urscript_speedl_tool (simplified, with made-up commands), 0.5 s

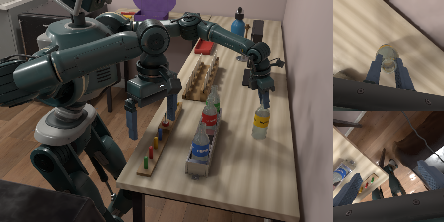R -24 429 692, 0 100 0, -71 0 -71, 110. L 380 619 1164, 26 97 4, 16 0 -99, 25. Base. Camera 773, 1 49 87, 100 -2 0

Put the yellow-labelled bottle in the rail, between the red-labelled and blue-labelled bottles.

right: speedl(in_tool([0.000, 0.000, 0.000, 0.00, 0.00, 0.00]), a=5)
right: rq_move(0)
left: speedl(in_tool([-0.058, 0.023, -0.108, 0.00, 0.00, 0.00]), a=5)
left: rq_move(253)
set_base([0.000, 0.000, 0.000])
